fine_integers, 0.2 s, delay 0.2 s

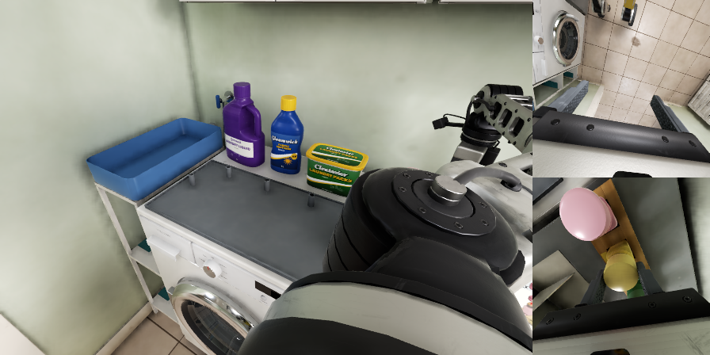R -99 -743 141, 0 0 -100, -31 -95 0, 52. L 379 140 451, 0 0 -100, 0 100 0, 110. Base. Head -63 34. Camera 80 -78 514, 37 -74 -56, -89 -45 0
-9886,-74268,14086,-31001,4863,-52,5250,37885,14029,45081,-6,31400,-14,11000,0,0,0,-11010,6003

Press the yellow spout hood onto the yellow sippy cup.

-9826,-74314,12734,-31039,4859,-58,3980,37880,13994,45081,-6,31401,-8,11000,0,1,0,-11007,6003
